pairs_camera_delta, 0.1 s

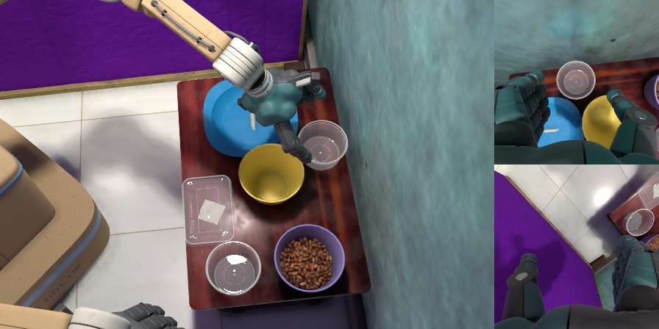R -177 332 949, 2 45 89, 63 -70 34, 156, tips 0 -96 181, 43 93 184, 14 93 184, -14 93 184, -43 93 184. L 123 -90 1338, 53 38 76, -1 89 -45, 122, tips 0 76 181, 43 -72 184, 14 -72 184, -14 -72 184, -43 -72 184. Camera 1582, -2 -45 -89

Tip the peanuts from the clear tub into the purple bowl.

R: position x=+0 y=+0 z=+0 rotation rx=+0.0 ry=+0.1 rz=+0.0 | L: position x=-22 y=-11 z=-26 rotation rx=-0.1 ry=-0.3 rz=+0.3 grip=+1 thumb thumb_x=+0 thumb_y=+0 thumb_z=+0 index index_x=+0 index_y=+0 index_z=+0 middle middle_x=+0 middle_y=-1 middle_z=+0 ring ring_x=+0 ring_y=+0 ring_z=+0 little little_x=+0 little_y=+0 little_z=+0
